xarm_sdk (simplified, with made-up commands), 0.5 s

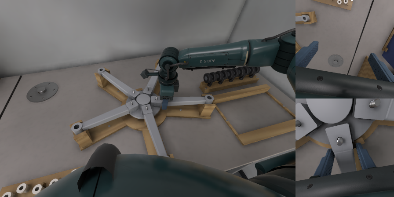R 454 -186 67, 0 0 -100, 95 -30 0, 48. L 386 389 424, 0 0 -100, 0 100 0, 110. Base. Head -15 49. Camera 104 -20 526, 63 -17 -76, -26 -97 0
right.set_servo_cartesian([453.5, -186.2, 67.0, -179.9, 0.2, 72.4])
right.set_gripper_position(372)
left.set_servo_cartesian([385.9, 388.5, 423.9, 180.0, 0.0, -180.0])
left.set_gripper_position(850)
base.move(0.0, 0.0, 0.0)
head.move(-14.9, 49.1)

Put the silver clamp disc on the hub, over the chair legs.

right.set_servo_cartesian([453.4, -186.3, 111.6, -179.9, 0.4, 72.3])
base.move(-0.2, 0.0, 0.0)
head.move(-14.8, 48.9)
